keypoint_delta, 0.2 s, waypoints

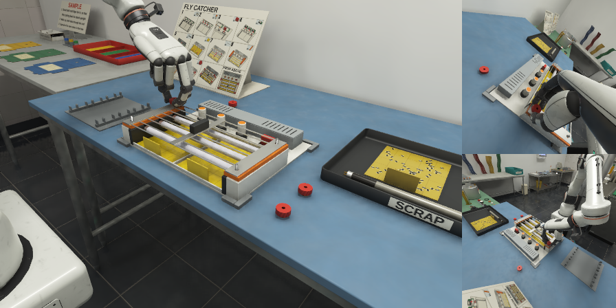R -150 298 807, 0 100 0, 83 0 -56, 18, tips 21 46 176, 34 86 178, 8 84 177, -14 61 80, -31 59 72. Base. Camera 380, 1 50 86, 100 -1 0

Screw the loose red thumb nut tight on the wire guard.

R502500501519500497480500500t502514496i499495499m501495497r500500500l501500500 B500500500
